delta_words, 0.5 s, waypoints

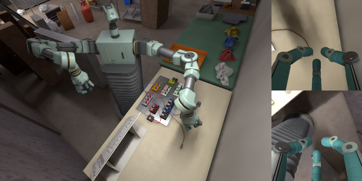R -373 593 471, 0 100 0, -99 0 13, 23, tips 0 -19 146, 17 9 147, -17 10 147. L 257 732 260, 34 93 -12, 88 -36 -31, 19, tips 0 18 147, 15 -9 147, -15 -9 146. Base. Camera 947, -8 80 59, 99 10 0

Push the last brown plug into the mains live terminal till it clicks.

R right 0 open 1t500500500i500500500m500500500 L left 4 down 56 near 13 tipnear 7 cw 35 tipright 9 open 1t500501500i500500500m500500500 B500500500
